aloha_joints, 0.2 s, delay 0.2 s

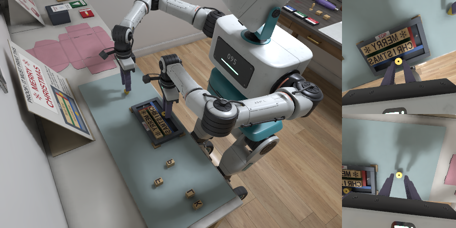R joints 101 59 -102 106 -85 86 -133, 445 -296 864, 0 0 -100, -2 -100 0, 38. L joints 96 -2 -97 95 -84 83 -95, 343 -87 846, -1 0 -100, -19 -98 0, 25. Torso joints 288. Base. Camera 693 503 1626, -35 -56 -75, -88 47 7
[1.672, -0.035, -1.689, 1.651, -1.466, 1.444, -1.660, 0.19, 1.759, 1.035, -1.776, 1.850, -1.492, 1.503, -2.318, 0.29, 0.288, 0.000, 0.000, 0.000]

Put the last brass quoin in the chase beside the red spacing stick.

[1.668, -0.031, -1.686, 1.650, -1.479, 1.446, -1.799, 0.11, 1.757, 1.034, -1.776, 1.847, -1.491, 1.502, -2.320, 0.29, 0.288, 0.000, 0.000, 0.000]
